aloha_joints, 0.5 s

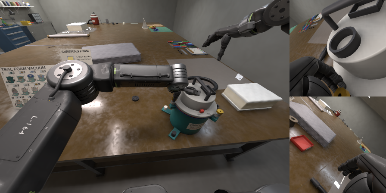R joints 142 69 -115 97 97 -62 17, 547 -347 422, 25 6 -97, 94 20 26, 81, tips 13 -10 103, 18 89 104, 3 90 105, -11 90 102, -24 88 86. L joints 103 -6 -95 85 69 -68 68, 476 -202 220, 0 0 -100, -86 50 0, 16, tips 13 -23 104, 20 -51 105, 5 -54 105, -8 -36 47, -18 -35 43. Torso joints 751. Base. Head -6 43. Camera 136 -11 567, 73 -7 -68, -10 -99 0
[1.794, -0.100, -1.655, 1.485, 1.207, -1.189, 1.183, 0.20, 0.013, -0.023, 0.104, 0.020, -0.051, 0.105, 0.005, -0.054, 0.105, -0.008, -0.036, 0.047, -0.018, -0.035, 0.043, 2.484, 1.201, -2.005, 1.691, 1.686, -1.078, 0.297, 1.00, 0.013, -0.010, 0.103, 0.018, 0.089, 0.104, 0.003, 0.090, 0.105, -0.011, 0.090, 0.102, -0.024, 0.088, 0.086, 0.751, 0.000, 0.000, 0.000, -0.102, 0.750]

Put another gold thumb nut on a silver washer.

[1.786, -0.101, -1.660, 1.485, 1.199, -1.185, 1.187, 0.27, 0.013, -0.020, 0.105, 0.021, -0.054, 0.106, 0.005, -0.057, 0.105, -0.008, -0.036, 0.047, -0.018, -0.035, 0.043, 2.484, 1.201, -2.005, 1.691, 1.686, -1.078, 0.297, 1.00, 0.013, -0.010, 0.103, 0.018, 0.089, 0.104, 0.003, 0.089, 0.105, -0.011, 0.090, 0.102, -0.024, 0.088, 0.086, 0.751, 0.000, 0.000, 0.000, -0.102, 0.750]
